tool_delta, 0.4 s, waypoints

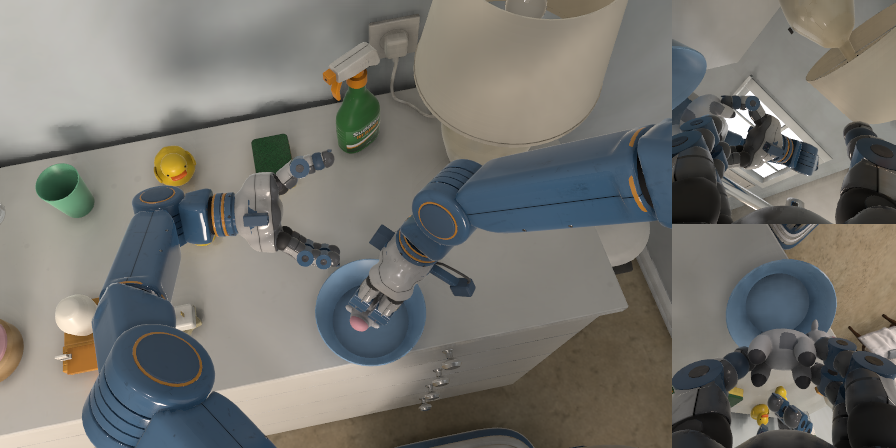R 24 761 261, -33 94 -8, -48 -24 -84, 51, tips 0 -37 116, 15 36 117, -15 36 118. L -58 712 351, 100 2 4, -2 -64 77, 112, tips 0 68 116, 15 -66 118, -15 -67 117. Camera 898, -5 91 42, 100 6 0

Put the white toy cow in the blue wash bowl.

R498510516514516496485t500503499i500497500m500498500 L500500500500500500501t500500500i500500500m500500501
